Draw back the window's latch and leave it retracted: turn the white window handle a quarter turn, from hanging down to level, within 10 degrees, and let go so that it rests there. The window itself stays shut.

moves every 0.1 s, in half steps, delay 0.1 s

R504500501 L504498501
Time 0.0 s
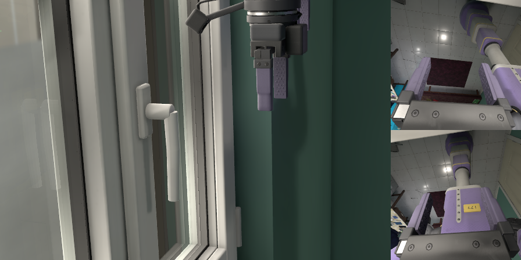C514 R539527526500600500536500593068e583493560 L520542455500600499536501593068e567505425

L500506500500500506500
L494518500501498514500
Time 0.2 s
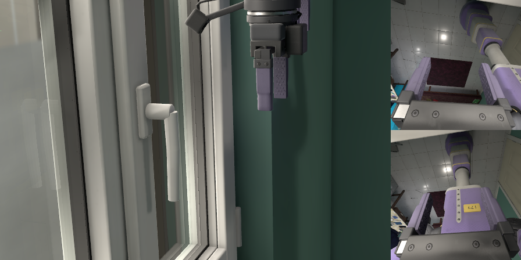C514 R539527526500600500536500593068e583493559 L520542455500600499536500593068e567505425

L487528496502496521500
L481536494502496530500
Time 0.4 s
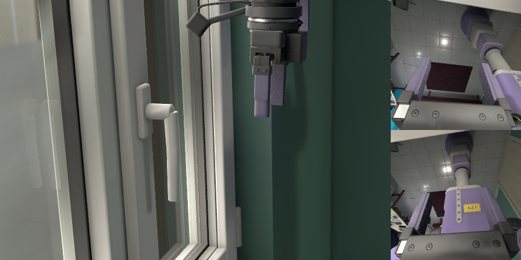C514 R539527526500600500536500593068e583493559 L518545454493600500535503594068e567506423

L479540494503496532500
L479538497504498534500
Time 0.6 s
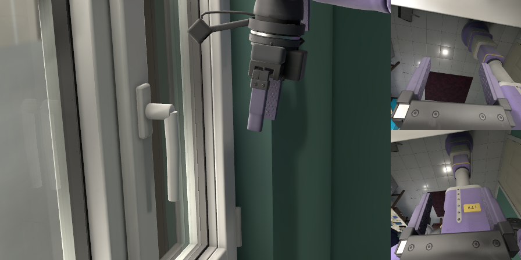C514 R539527526500600500536500593068e583493559 L515550453481598501533506594068e568510420

L479534497506500535500
L479530497507500534500
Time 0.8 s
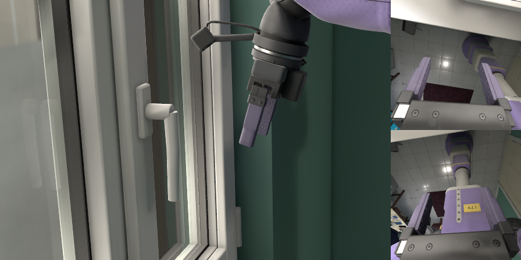C514 R539527526500600500536500593068e583493559 L512554453468595503532508594068e570515417

L480528498507500534500
L482526499507500534500
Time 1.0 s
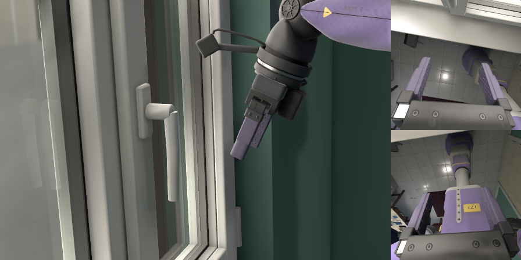C514 R539527526500600500536500593068e583493560 L509558452456590506531509595068e572520414

L482522499510500534500
L483520498511502532500
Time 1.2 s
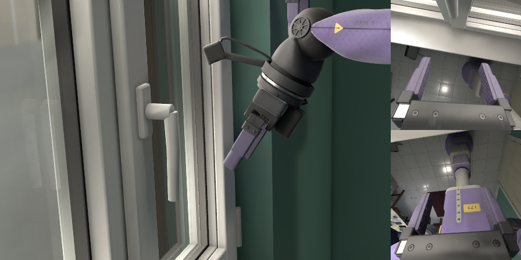C514 R539527526500600500536500593068e583493560 L506561452445583509530510595068e576521413

L484516496511502532500
L484514496511502532500
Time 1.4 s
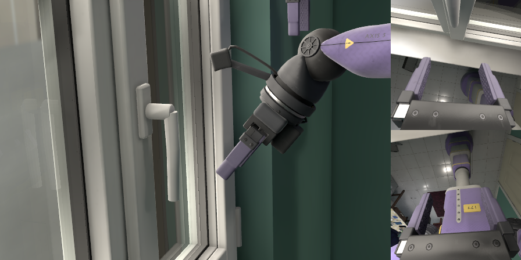C514 R539527526500600500536500593068e583493560 L504563452435575513530509595068e579521412

L484512499512502531500
L484510499515502531500
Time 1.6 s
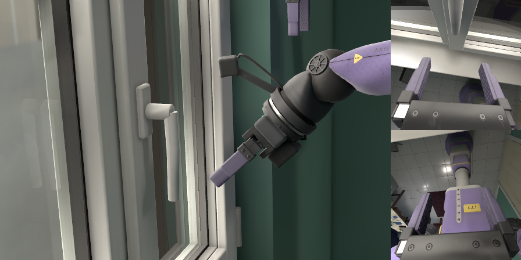C514 R539527526500600500536500593068e583493559 L502565452427566517530508595068e581522412

L487510499515502531500
L490508499515502531500
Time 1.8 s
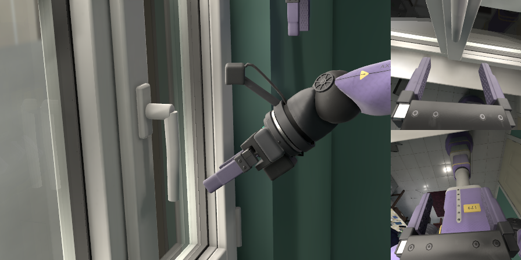C514 R539527526500600500536500593068e583493559 L500566452422558521530506595068e583525411

L492504500514502529500
L492502500511502524500
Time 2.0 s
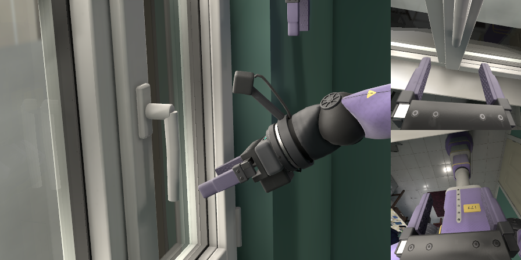C514 R539527526500600500536500593068e583493559 L498567451414545526530503595068e584530410

L494502500509502517500
L499500501508502512500
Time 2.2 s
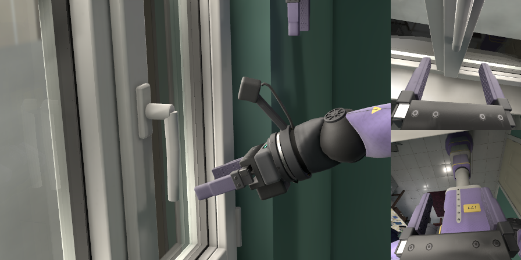C514 R539527526500600500536500593068e583493560 L497567451411536529531501595068e585536409

L500500503
L503500503500500503500
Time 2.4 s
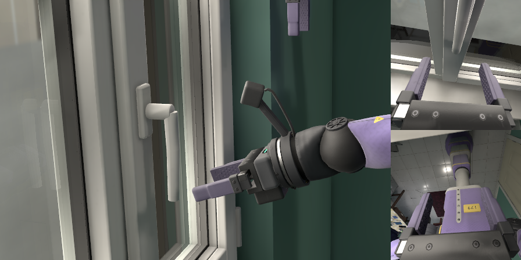C514 R539527526500600500536500593068e583493560 L496567452410532530532500595068e586539409

hold
hold
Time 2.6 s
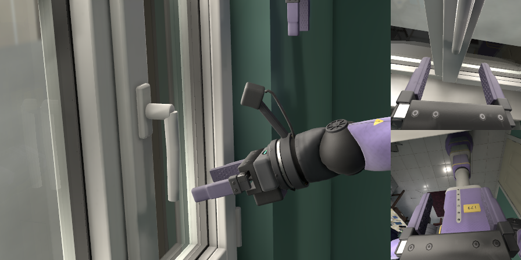C514 R539527526500600500536500593068e583493560 L496568452410532530532500595068e586540409

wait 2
L504496501
L507496501
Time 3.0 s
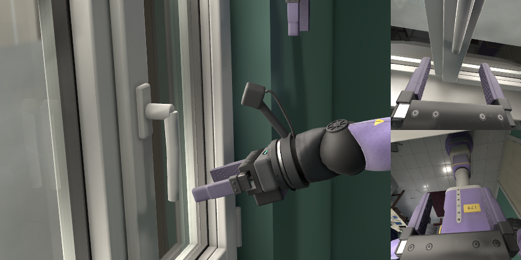C514 R539527526500600500536500593068e583493560 L496568452410532530532500595068e586540409

hold
L506498503
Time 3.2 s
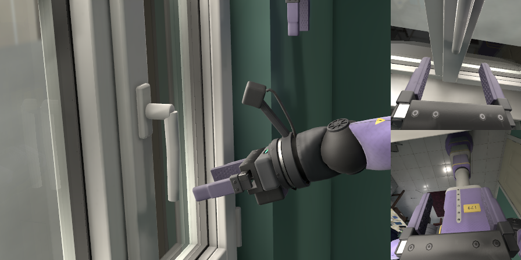C514 R539527526500600500536500593068e583493559 L497567452410532530532500595068e586540409

hold
hold
L479502511500500500488
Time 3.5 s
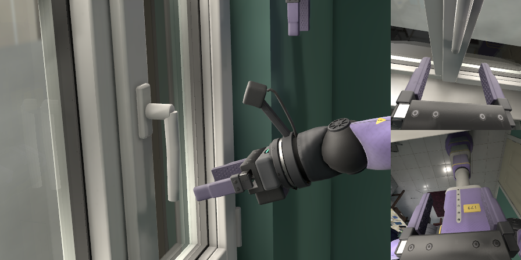C514 R539527526500600500536500593068e583493560 L497567452410532530532500595068e586540409

L455506521500500500474
L444510525
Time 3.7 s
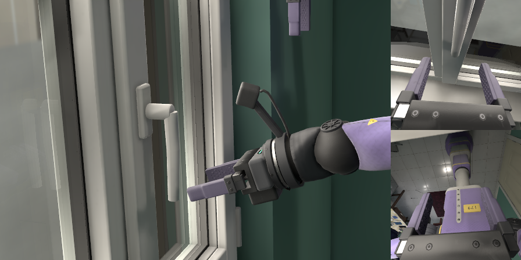C514 R539527526500600500536500593068e583493559 L493568453410532530532500595068e583540409

L447512522
L462510517
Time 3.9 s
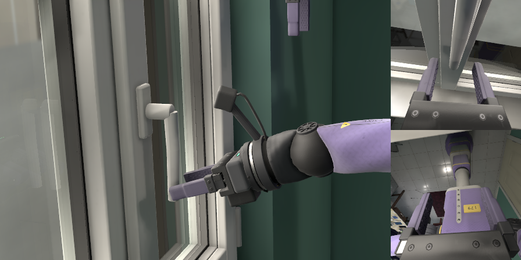C514 R539527526500600500536500593068e583493559 L488569455410532530532500595048e576541409

R509498503 L478506512
L490502507
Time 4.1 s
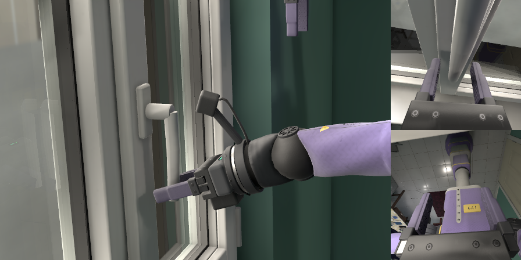C514 R538528526500600500536500593068e583493560 L483571457410532530532500595042e570542411

L499500504
L500500503
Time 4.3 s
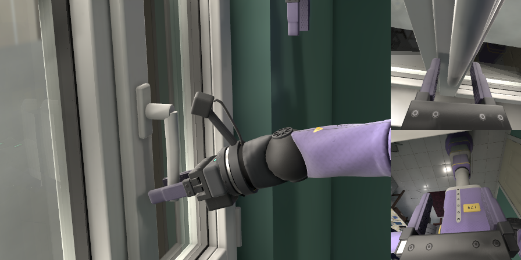C514 R539527526500600500536500593068e583493560 L481571458410532530532500595042e568542411

hold
hold
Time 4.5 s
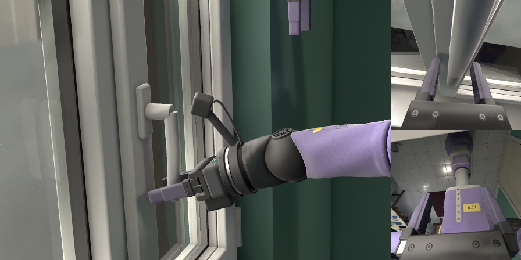C514 R539527526500600500536500593068e583493560 L481571458410532530532500595042e568542411

L504498501500500500460
L506498503500500500460
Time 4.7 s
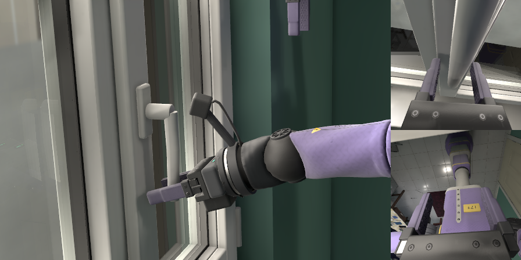C514 R539527526500600500536500593068e583493560 L480571458410532530532500595042e567542411

L506498503500500500460
L504498501500500500467
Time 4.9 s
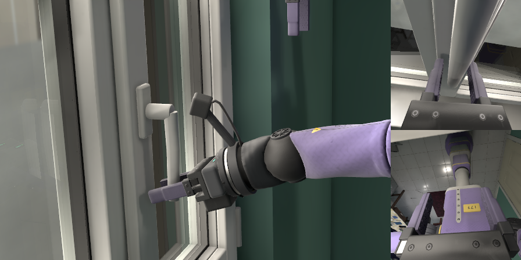C514 R539527526500600500536500593068e583493560 L480571458410532530532500595033e568542411

hold
hold
